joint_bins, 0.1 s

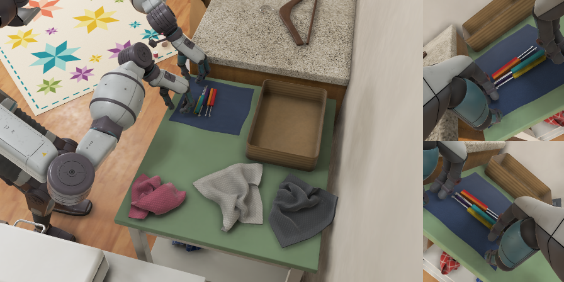R joints 93 19 -80 114 -150 94 -102, 634 143 41, 0 0 -100, 99 14 0, 20, tips 21 38 153, 30 78 155, 6 78 155. L joints 95 73 -82 124 44 -59 60, 646 312 35, -1 0 -100, -100 6 1, 20, tips 22 -38 153, 30 -78 155, 6 -78 155. Torso joints 401. Camera 1004 -855 1079, -16 63 -76, 97 23 -1

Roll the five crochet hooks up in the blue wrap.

128 128 128 128 128 128 128 43 128 128 128 128 128 128 128 128 128 128 128 128 128 128 128 128 43 128 128 128 128 128 128 128 128 128 128
